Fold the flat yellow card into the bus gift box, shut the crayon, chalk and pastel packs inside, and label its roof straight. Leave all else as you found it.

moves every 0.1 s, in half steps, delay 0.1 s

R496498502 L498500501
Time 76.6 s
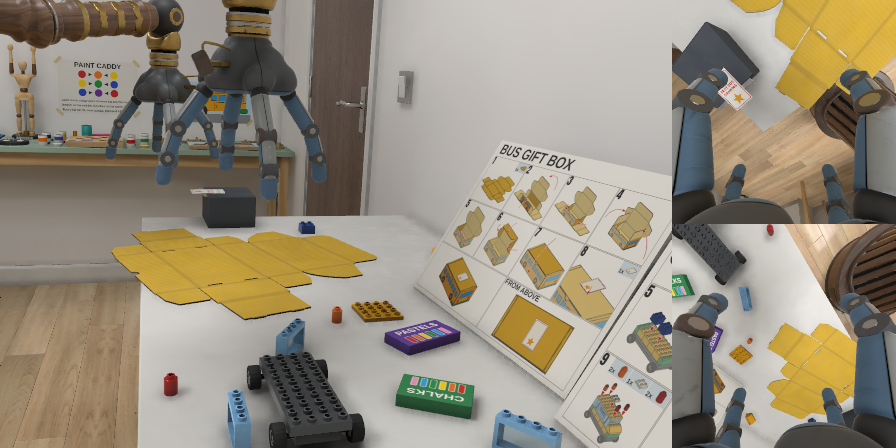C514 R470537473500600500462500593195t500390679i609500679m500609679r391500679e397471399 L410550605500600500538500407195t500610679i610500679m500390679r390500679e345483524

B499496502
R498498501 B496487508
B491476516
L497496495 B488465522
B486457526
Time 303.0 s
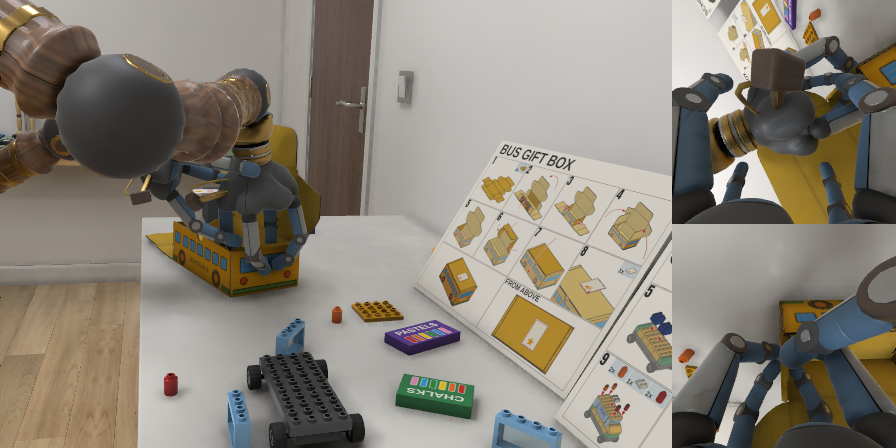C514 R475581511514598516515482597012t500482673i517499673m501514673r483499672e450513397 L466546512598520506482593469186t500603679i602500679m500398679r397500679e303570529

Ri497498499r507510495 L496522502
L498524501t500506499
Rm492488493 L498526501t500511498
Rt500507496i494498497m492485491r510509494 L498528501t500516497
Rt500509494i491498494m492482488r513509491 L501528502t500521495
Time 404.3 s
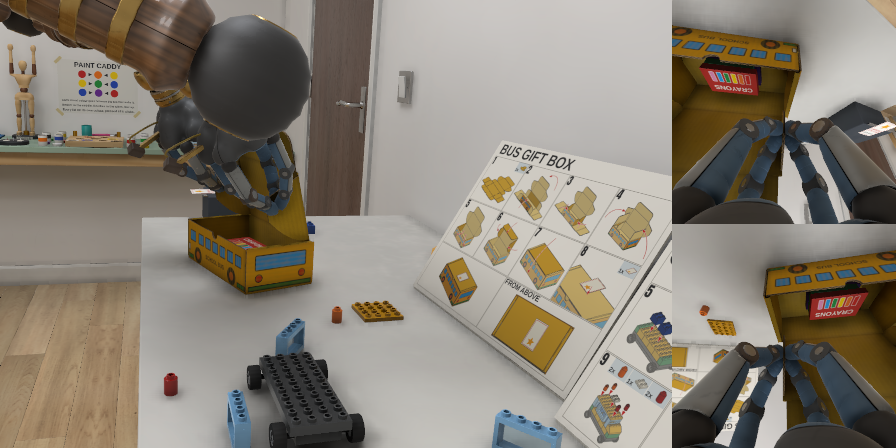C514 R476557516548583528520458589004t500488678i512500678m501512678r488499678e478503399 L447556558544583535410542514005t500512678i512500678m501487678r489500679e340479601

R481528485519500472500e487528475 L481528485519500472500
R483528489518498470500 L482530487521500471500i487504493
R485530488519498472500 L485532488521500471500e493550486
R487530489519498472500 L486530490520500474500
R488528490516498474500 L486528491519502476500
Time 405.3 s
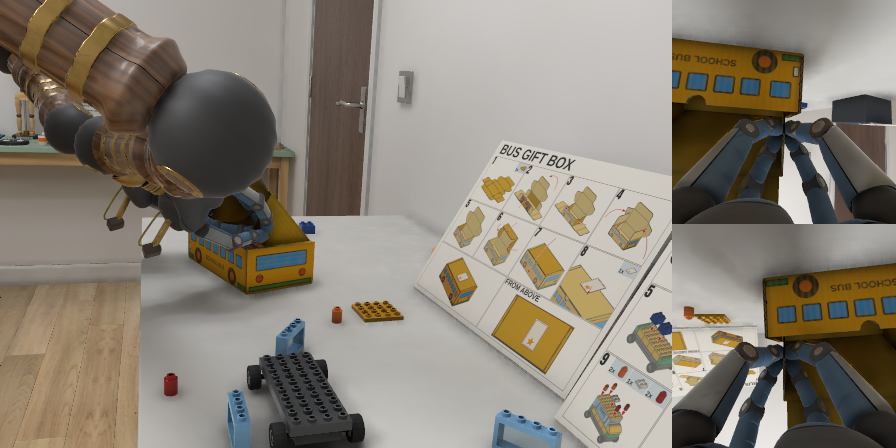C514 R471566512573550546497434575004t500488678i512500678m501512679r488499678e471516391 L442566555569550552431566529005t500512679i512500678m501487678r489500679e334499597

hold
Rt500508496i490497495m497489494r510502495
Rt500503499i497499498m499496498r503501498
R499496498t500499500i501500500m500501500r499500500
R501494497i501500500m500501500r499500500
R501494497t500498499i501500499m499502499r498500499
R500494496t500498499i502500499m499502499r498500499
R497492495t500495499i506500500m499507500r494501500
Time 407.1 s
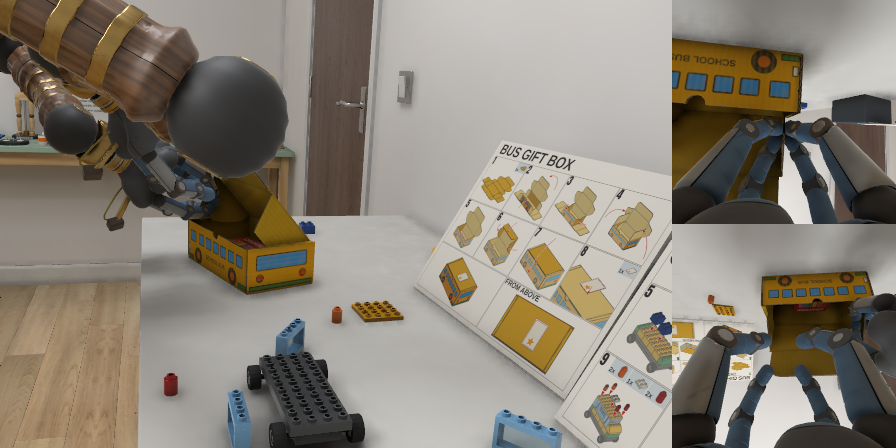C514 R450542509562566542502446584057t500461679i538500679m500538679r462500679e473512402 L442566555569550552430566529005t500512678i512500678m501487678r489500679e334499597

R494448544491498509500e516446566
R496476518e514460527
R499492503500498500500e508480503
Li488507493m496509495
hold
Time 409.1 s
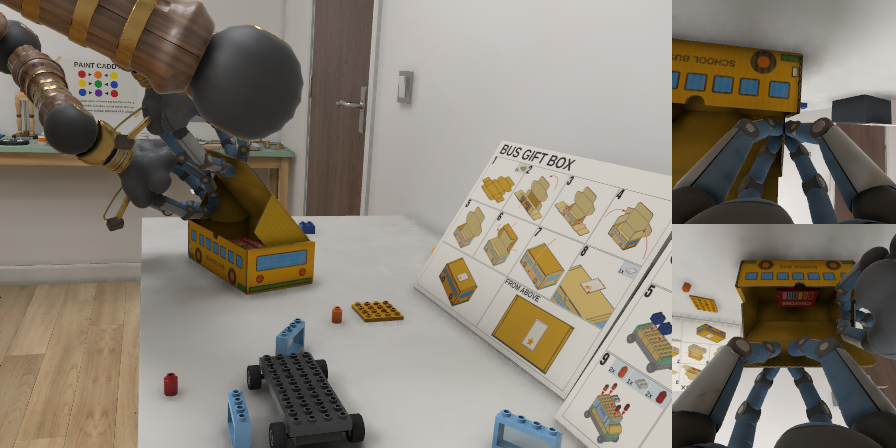C514 R457541524555574539502452588017t500481679i519500679m500518679r480500679e476505412 L442566555569551552430566529005t500512678i512500678m501487678r489500679e334499597

Rt500505500i495500500m500494500r505500500
Rt500505500i495500500m500499500r506500500
Rt500501500i494500500m500500499r506500500
Rt500502498i496500498m500494497r504500498
Rt500506496i492500494m500488494r508499494 Li489507493m495508496r517499489
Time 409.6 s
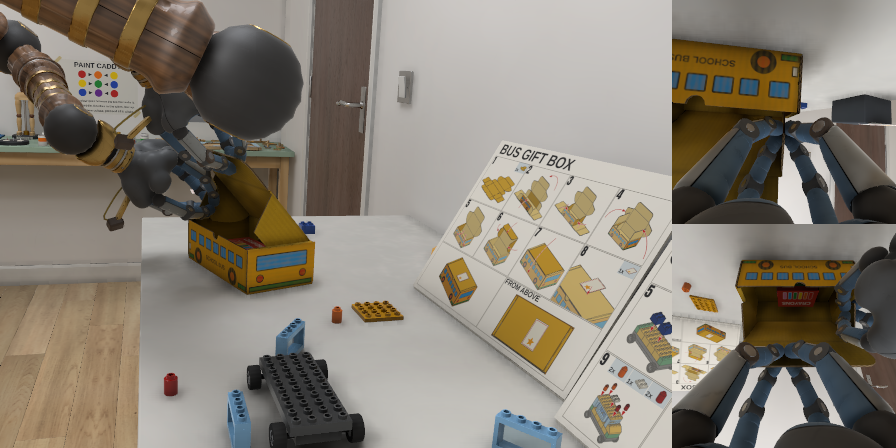C514 R457541524555574539502452588009t500487680i514500680m500515680r486500680e476505412 L442566555569551552430566529005t500512678i512500678m501487678r489500679e334499597

Rt500510494i487500491m501483491r513499491
Rt500511494i486501491m501484491r515499491
Rr514499492
Rm501486492
Rr513499492 Lt500491495i491504495m496506497r513500492
Rm502486492 L499498498t500497499i497502499m499502499r504500498
L497496499t500501500i501500500m500499500r499500500
L498496501t500501500i501500500m500499500r499500500
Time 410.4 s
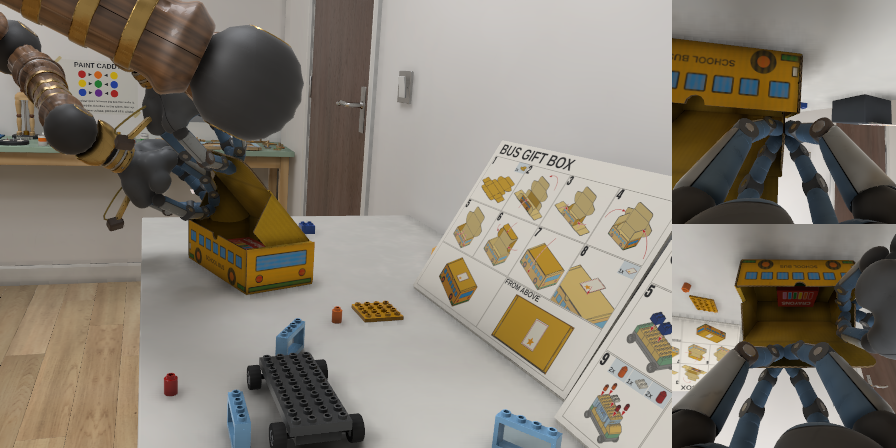C514 R457541524555574539503452588004t500488678i512500678m499512678r487500678e476505412 L442566555569551552430566529006t500512679i513500678m501486679r489500679e334499597

L498494501t500502499i502500499m499498499r498500499
L498494501t500502500i502501500m499497500r498500500
L495492498t500506500i506501500m499494500r493500500
L483482489t500513500i511500500m498487500r487500500
Ri487502492r513498492 L470474477t500521500i516500500m499484500r483500500e499494503
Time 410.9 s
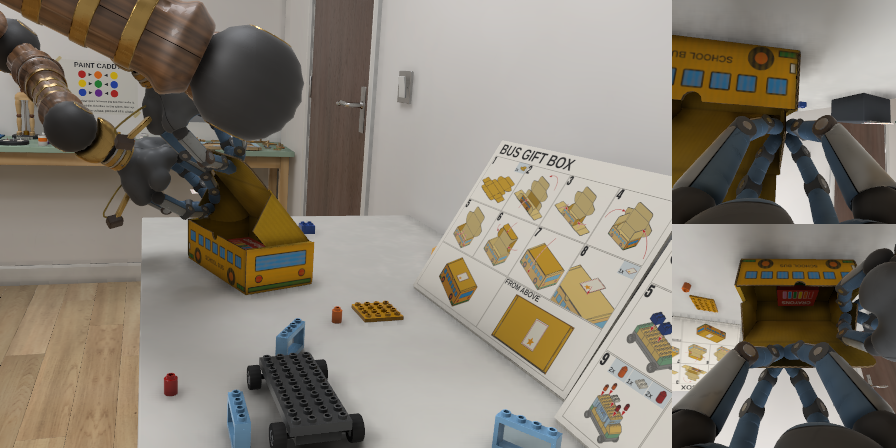C514 R457541524555574539503452588004t500488678i512500678m499512678r487500678e476505412 L441565555569551552430566529014t500517679i516500678m501483678r486500679e333498598

Re504492503 L466470473t500515500i515500501m499486501r484500501
L464472478501502502500t500499500i503500501m500499501r496500501
L455482517503512510500t500498500i503500501m500498501r496500501
L442492557505524518500t500504500i507500500m500494500r493500500e416392546
R493504495502500495500 L442498575505534527500i508500500m500493500e393368545
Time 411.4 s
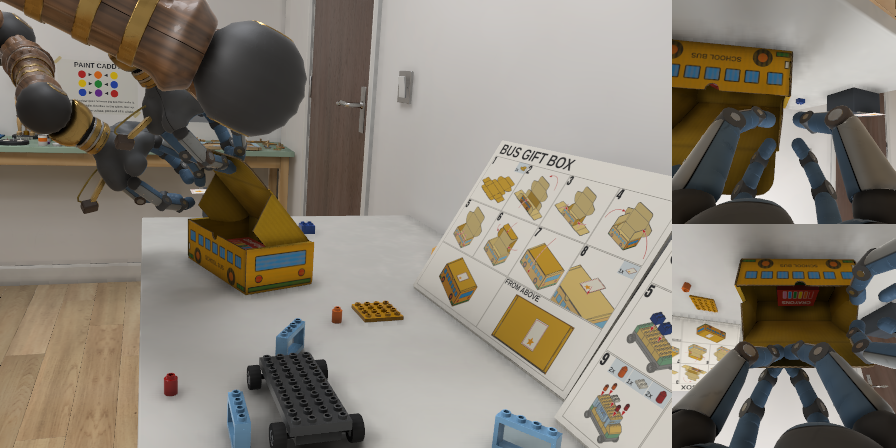C514 R457541524555574539502452588004t500488678i512500678m499512678r488501678e476504412 L432558552570552549430563532040t500530679i530500679m500470679r470500679e328492601

R485516488508500485500 L455498578506542533500t500511500i511500500m500489500r489500500e380378529
R477528483515500476500m503486492r513497492 L475496569506548537500t500513500i513500500m500487500r487500500e402386515
R474536480520500474500 L500496556507552539500t500516500i517500500m500483500r483500500e455390508
R475540479520500474500 L518494547507552539500t500517500i518500500m500482500r482500500e504390500
R479538482517500476500 L521494541505548536500t500517500i519500500m500481500r481500500e536388495
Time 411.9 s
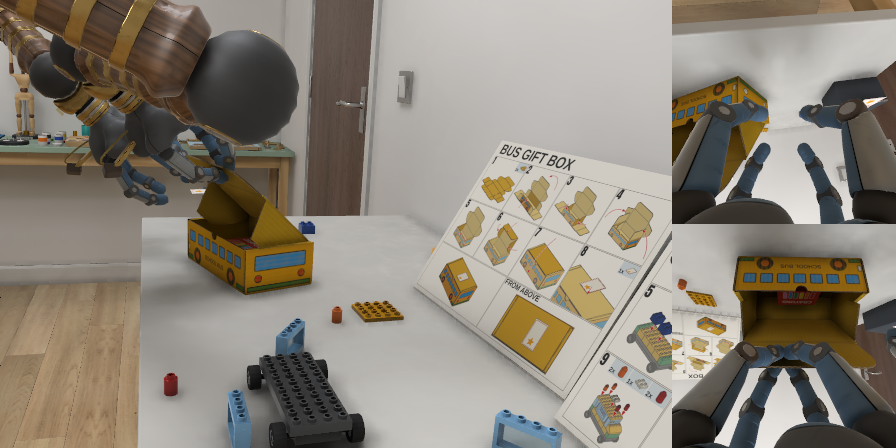C514 R453545521565561545495444583004t500488678i512500678m499512678r487500678e475507410 L422559571565571525433538564075t500548679i546500679m500454679r454500679e303460608

R483534484514500479500 L520494535503544532500t500517500i519500500m500481500r481500500e555392489
R485532488510500486500 L520492530504540529500t500518500i519500500m500481500r481500500e572400483
R487528489 L519494524505534527500t500518500i519500500m500481500r481500500e581414478
R490526489 L516496518506530524500t500518500i519500500m500481500r481500500e584416472
R491524491500500500500 L516496518505528522500t500514500i515500500m500485500r485500500e586422466
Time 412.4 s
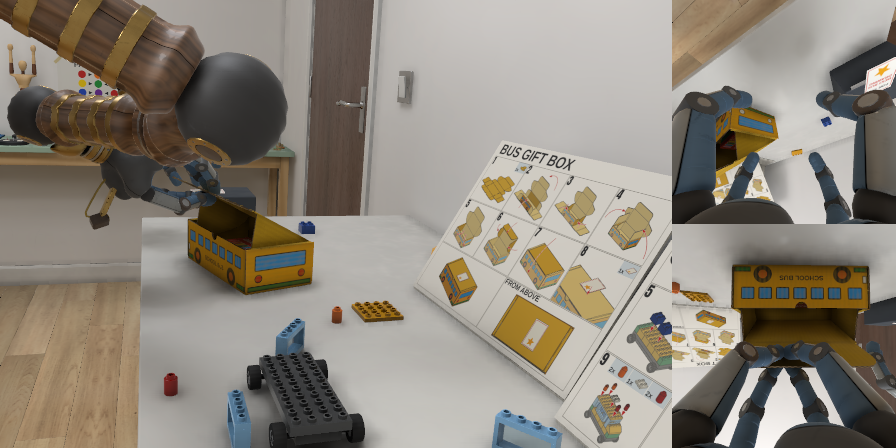C514 R448554518574544552485436576004t500488678i512500678m499512678r487500678e472512412 L427559580547588506457517588131t500576679i575500679m500425679r425500679e317433605

R492524493 L525496514505528522500i509500499m500491499e578458473
R492528493i487503492m504487492r513496492 L537498501506530524500e564508489
R491534491 L545502490506532524500e551548503
R492536493 L562504472504532525500e569576502
R494540492 L582506450505532527500
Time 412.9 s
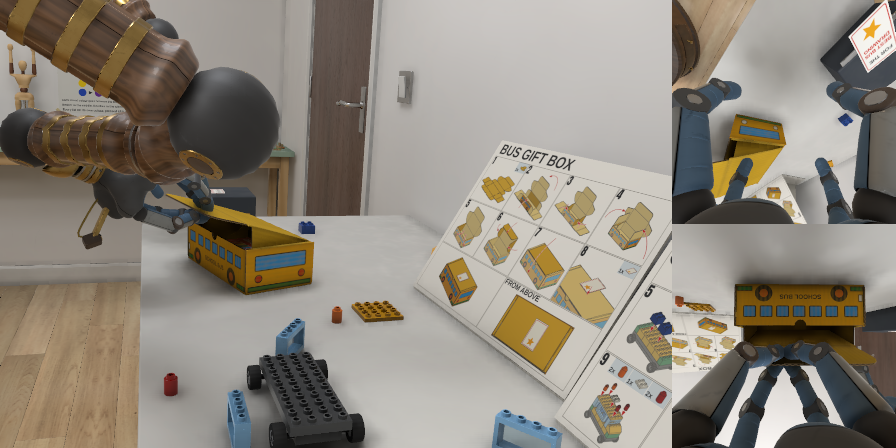C514 R446562516574543552484436575004t500488678i512500678m499512678r487500678e470516411 L436559582528596500481506598159t500589679i589500679m500411679r411500679e335427600

R496538493 L599506435507532526500
R499532494 L604506427508532523500e639544443
R498522496i487504492m505487493r513494492 L601508425506528520500e634542432
R496514497 L594510421504522516500e624546426
R499508498 L583514414503514510500e608544426
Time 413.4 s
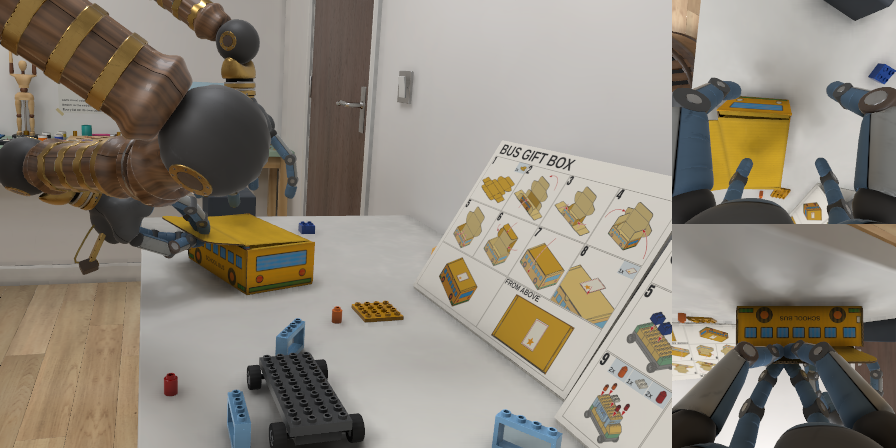C514 R445571515574543552484436575005t500487679i512499678m499512678r487501678e468519411 L461562566505600499511501599159t500590679i589500679m500411679r411500679e368442589

R499504498 L574520407e591538428
L546526433e560538451
Ri486505492m507487493r514493492 L515532472502500499500e525532478
L498528496
L496516500
